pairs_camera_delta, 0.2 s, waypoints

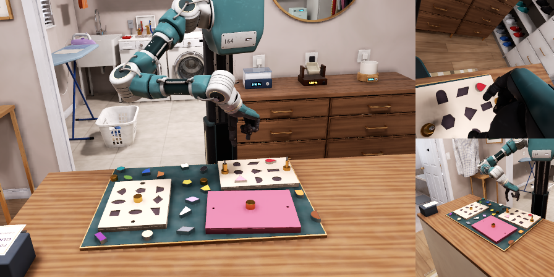R 107 2 1170, 4 92 39, 71 -30 64, 33, tips 15 13 125, 15 80 126, 6 43 74, -10 40 66, -22 39 59. Base. Camera 1495, -4 -92 -39

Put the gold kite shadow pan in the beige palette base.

position x=-48 y=+20 z=-27 rotation rx=+0.0 ry=+5.9 rz=+2.5 grip=+1 thumb thumb_x=+0 thumb_y=+0 thumb_z=+0 index index_x=+0 index_y=+0 index_z=+0 middle middle_x=-1 middle_y=+0 middle_z=-1 ring ring_x=+0 ring_y=+0 ring_z=-1 little little_x=+1 little_y=+0 little_z=-1 | base forward=+0 left=+0 turn_left=+0.0
